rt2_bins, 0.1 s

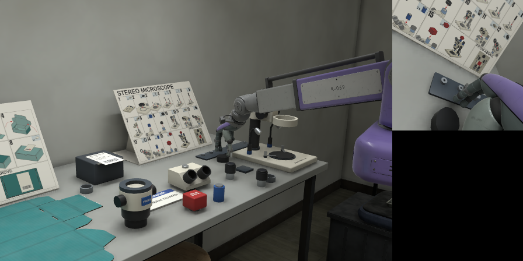R 718 -277 43, 0 0 -100, 87 -50 0, 59, tips 15 10 122, 24 84 123, 6 85 123, -8 32 78, -18 32 70. Base. Camera -48 1162 530, 51 -82 -24, -85 -53 3

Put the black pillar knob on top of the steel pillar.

0 128 128 122 128 128 128 93 128 129 128 128 129 128 128 127 128 128 128 128 128 128 128 128 128 128
